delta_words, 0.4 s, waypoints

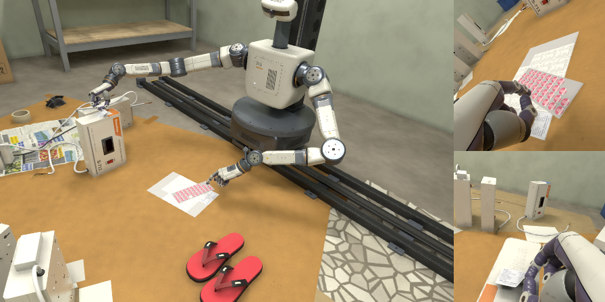R -542 657 1281, 14 84 -53, -75 -25 -61, 0, tips 17 41 106, 19 51 109, 7 45 63, -10 43 56, -22 42 51. L 39 913 1093, -20 98 -2, 97 20 14, 0, tips 33 -78 95, 29 -109 122, 5 -40 64, -10 -38 59, -22 -38 55. Base. Camera 962, 4 55 84, 100 -7 0

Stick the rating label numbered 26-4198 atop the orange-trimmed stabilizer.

R right 1 down 7 away 1 tipaway 1 tipright 1 open 1t504522483i506478479m500499500r500500500l500500500 L right 0t500500499i500500500m500501500r500500500l500500500 B500500500
